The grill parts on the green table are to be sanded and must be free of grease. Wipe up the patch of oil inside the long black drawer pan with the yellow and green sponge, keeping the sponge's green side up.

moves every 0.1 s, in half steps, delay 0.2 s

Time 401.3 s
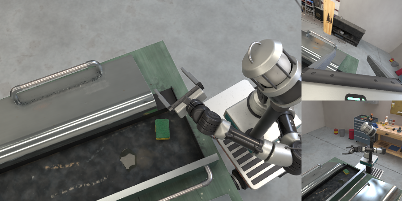C567 R516866430452539579578477559128e632856346

hold
R502490492496500502500e502500500
R504476480492498504500e504506498
R508452458486496510500e508512496
R513430438480494514500e516508498
R517408420474494518500e526486508
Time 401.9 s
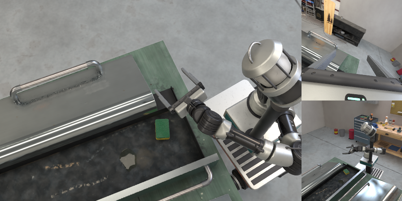C567 R516864428451540578578479560128e632856346

R519396410472492518500
R521390406474490518500
R523386406478488518500e520476512
R525386406480486516500e518480510
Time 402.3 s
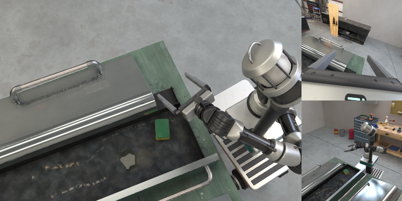C567 R519849415444545570576495564128e636855346

R527384406482484516500e516476514
R529384408486484516500e518470518
R531384410488484516500e506476514
R531382410492482514500e504476514
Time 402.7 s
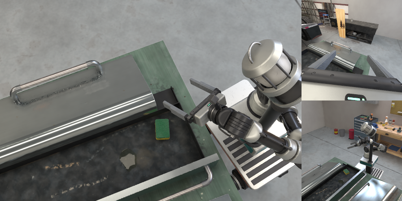C567 R523830399435547560571510570128e639851349

R531382410494480514500e500474514
R535382412498478514500e496474514
R537382414500478514500e496468518
R539382414504476514500
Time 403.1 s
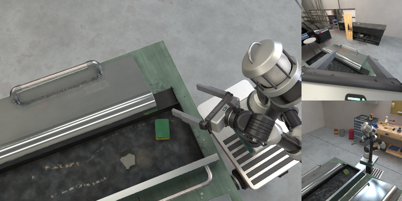C567 R529811385425544550562519576128e640846351

R543380416506474512500
R547378420508472512500
R549376422510472512500
R553376426514470514500
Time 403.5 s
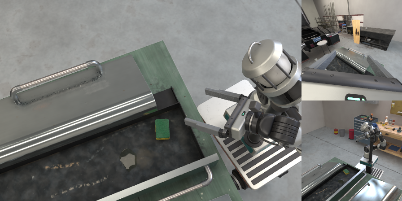C567 R535791371416537540550521584128e640841355

R557376429516468514500e496448542
R563374437518466516500e500444548
R570376447520464514500
R576376461520462516500
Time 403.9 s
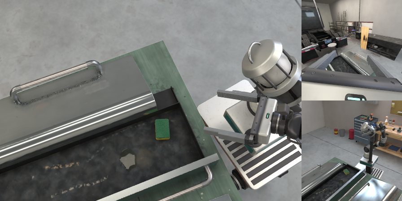C567 R545771358408528528534518593128e640831362

R586378479520460516500
R592388501520458516500
R594398527520456514500
R591418559518456510500
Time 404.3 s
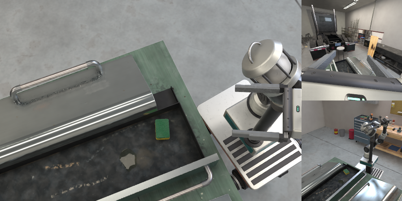C567 R557751352402518510512508599128e642821372

R581436587514456504500e583468595
R555464610512458496500
R527486626512460490500
R491510628510462482500
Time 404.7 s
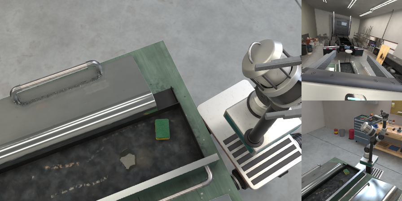C567 R572738362402513487487499599128e652815386

R459528624510466476500
R433542613510470470500
R415552603510474466500
R405558591510474466500
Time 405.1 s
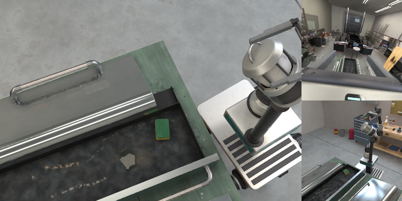C567 R571739382408524468466495594128e658808403

R401564585508476466500
R399572579508478468500
R401578573508478470500
R407588567506480472500
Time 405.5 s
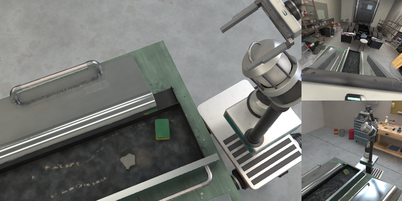C567 R556748398420542457452499588128e644801418

R415598563506480476500
R428614557504484478500
R442624549504488484500
R456634542504494486500
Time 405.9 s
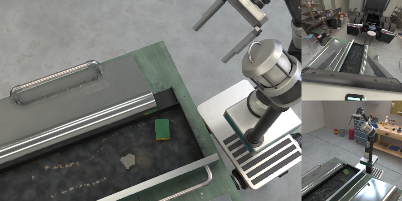C567 R540763409434555450442504581128e630799427

R468640536504498490500e554504474
R476646530506504492500
R484648524506506494500
R490650520508510494500
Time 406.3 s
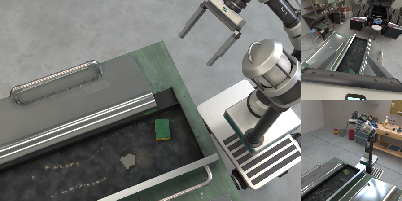C567 R533785415440561448439507579128e634800425

R492652518508514492500
R494654518510516492500
R496654516510518492500
R496652512510518494500
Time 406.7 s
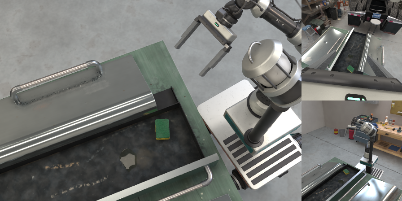C567 R531809419439564453443506582128e644801419

R496652512510520494500
R494652508510520494500
R494650506510522494500
R492650504510522494500
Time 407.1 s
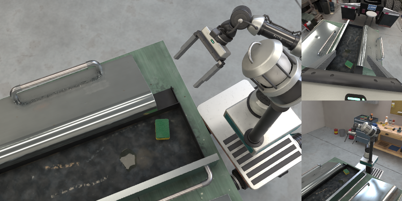C567 R530834421437569463452504588128e652804413

R492650502510522494500
R488650498508522496500
R484648494508522496500
R486618494506518498500e496496512
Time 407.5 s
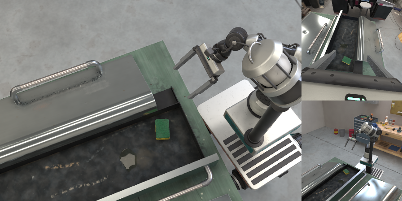C567 R528859421436572474463500593128e656806408

R492572496e500492528
Re506492540
Re508494542
Re508496542
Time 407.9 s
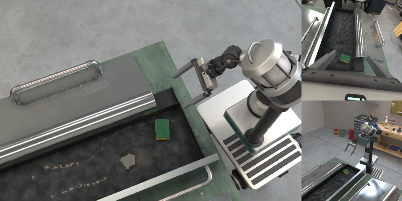C567 R526877420434574483472498596128e655806408

R496516498500502500494e500494538
R486558492502510500500e480488530
R474602482502516500500e452482526
R462628472502520502500
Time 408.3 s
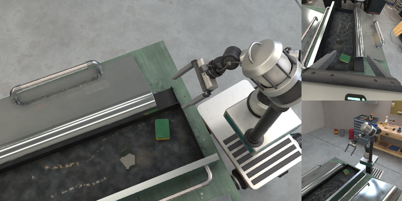C567 R526878420434574483473498596122e657805415

R454634464500520504500
R446630460498518506500
R442626457496518508500
R440626453496516510500
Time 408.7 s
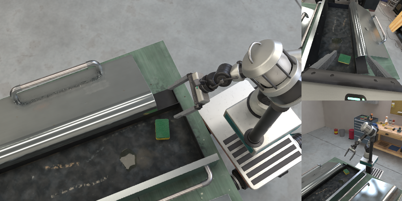C567 R520898416432573491483497598122e646802420

R444624448496514510500
R452620448494510510500e312530510
R466610458494506508500
R482594472
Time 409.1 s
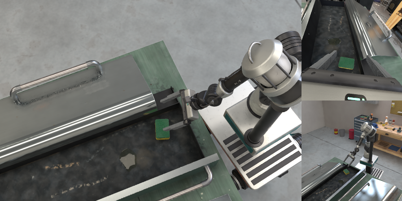C567 R510918409428570496492498600122e618800428

R494570484498502504500
R500542494
R502518498
hold
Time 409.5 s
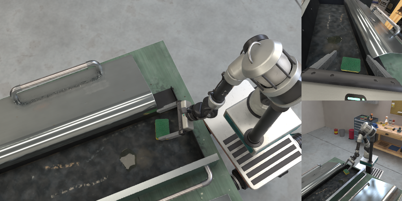C567 R507933404426567496494500600122e594806428

hold
hold
R502516502
R502532502
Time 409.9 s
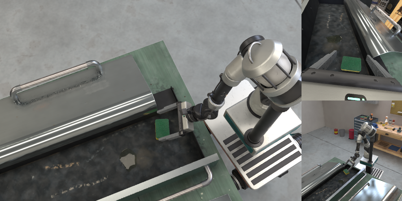C567 R507935404426567496495500600122e591807428

R502550504
R500554502
R502552502
R500548500
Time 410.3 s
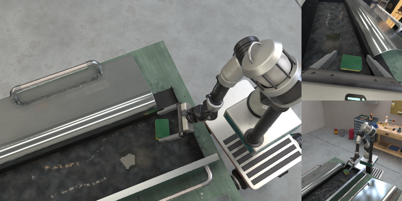C567 R507940404426567496495500600122e587810428

R500544500
R500538500
R500526500
hold
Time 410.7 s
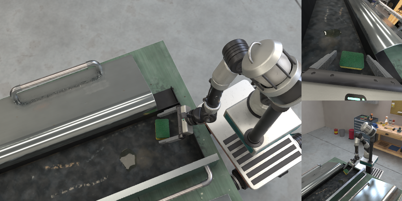C567 R507948405426567496495500600122e577815429

hold
R500502500500500500460
R500500500500500500460
R500500500500500500460
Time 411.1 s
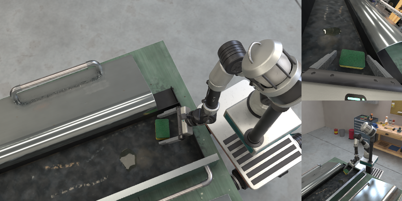C567 R507950405426567496495500600122e573818429

R500500500500500500474
hold
hold
hold
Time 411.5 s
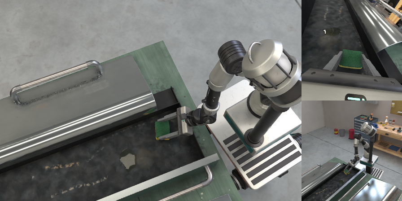C567 R507950405426567496495500600075e573818429

hold
R500488500
R498472498
R492460490500498500500
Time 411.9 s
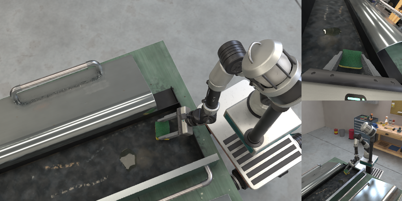C567 R507950405426567496495500600075e573818429

R480458482500494500500
R460468464500488502500
R442480449500484502500e496502490
R427492433500478502500e476516488
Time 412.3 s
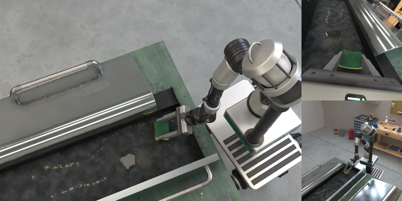C567 R506944403426567495493500600074e579814429

R419500423500476502500
R419508425500474502500
R423518431498476502500e442546521
R436530447498478502500e436554539
